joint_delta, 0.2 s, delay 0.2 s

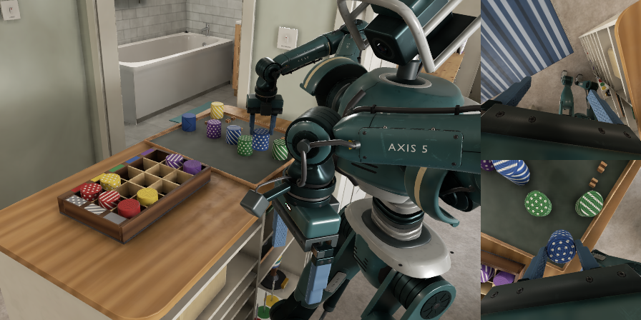R joints 64 136 -79 142 -90 73 111, 141 -465 137, -2 -10 -99, -97 22 0, 54. L joints -28 128 38 120 121 -78 48, 370 260 252, 0 0 -100, 0 -100 0, 110. Torso joints 429. Base. Camera 609 661 659, -30 -84 -46, -95 31 6

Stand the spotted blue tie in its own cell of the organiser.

R468295639392529604562494 L500499499501499501500500 T501 B500500500
